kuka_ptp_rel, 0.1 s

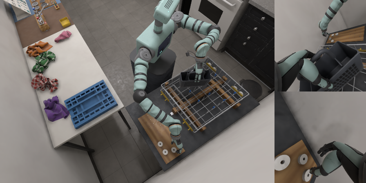R joints 71 78 -81 68 77 -58 54, 574 -579 958, -13 -32 -94, 94 -35 -1, 45, tips 13 10 105, 20 68 105, 6 68 105. L joints 96 25 -54 97 100 -96 69, 430 -122 1154, 0 0 -100, -62 78 0, 73, tips 12 3 104, 19 -83 106, 5 -80 106. Torso joints 279. Base. Camera 529 -771 2101, -34 30 -89, 79 61 -10

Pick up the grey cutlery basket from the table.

R: PTP_REL {A1 -0.90, A2 -1.13, A3 -0.11, A4 -1.43, A5 -0.81, A6 1.33, A7 -0.10}
L: GRIP(57.9)
